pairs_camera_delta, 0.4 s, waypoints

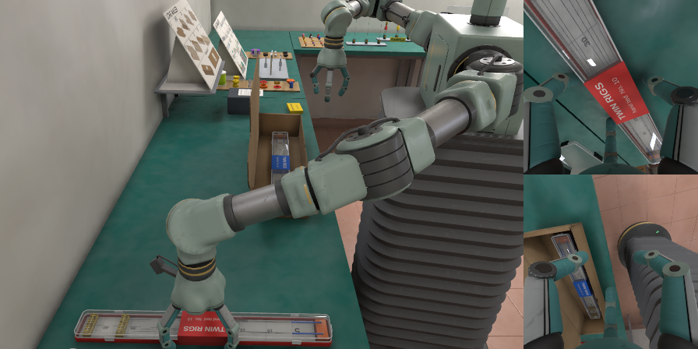R 219 -268 1356, -2 86 51, 76 34 -56, 74, tips 0 -45 147, 39 23 147, -39 22 146. L -107 281 740, -2 87 50, 1 -50 87, 99, tips 0 58 147, 50 -29 147, -50 -29 147. Base. Camera 1436, 2 -86 -50

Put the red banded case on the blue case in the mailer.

R: position x=+0 y=+0 z=+0 grip=+1 index index_x=+0 index_y=+0 index_z=+0 middle middle_x=+0 middle_y=+0 middle_z=+0 | L: position x=+0 y=+0 z=+0 grip=-25 thumb thumb_x=+0 thumb_y=-13 thumb_z=+0 index index_x=-11 index_y=+7 index_z=+0 middle middle_x=+11 middle_y=+7 middle_z=+0 | base forward=+0 left=+0 turn_left=+0.0
